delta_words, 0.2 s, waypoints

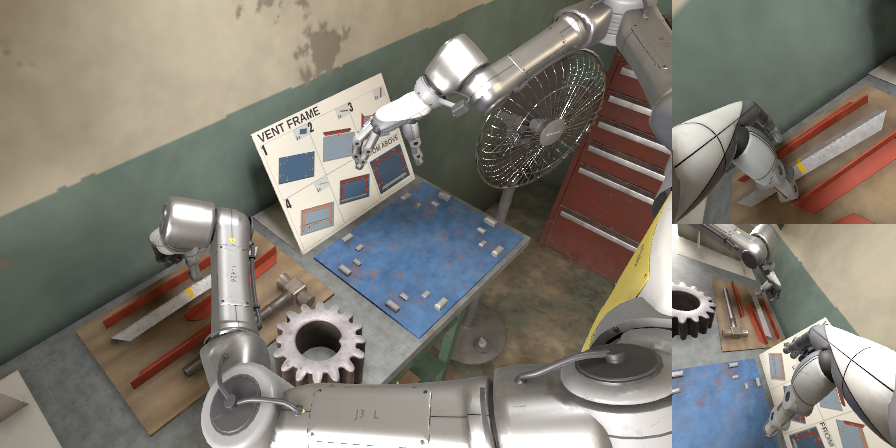R 112 581 816, 0 100 0, -100 0 1, 104, tips 9 -10 133, 25 112 135, 6 113 135, -11 113 131. L -300 736 664, 1 100 -1, 70 -1 -71, 26, tips 15 -22 122, 17 -80 124, 7 -47 80, -11 -43 71. Base. Camera 834, 0 68 73, 100 0 0

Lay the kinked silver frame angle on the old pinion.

R right 0 tipaway 0t500500500i500500500m500500500r500500500 L left 6 down 24 away 6 tipleft 1t500500500i500500500m499500500r500500500 B500500500
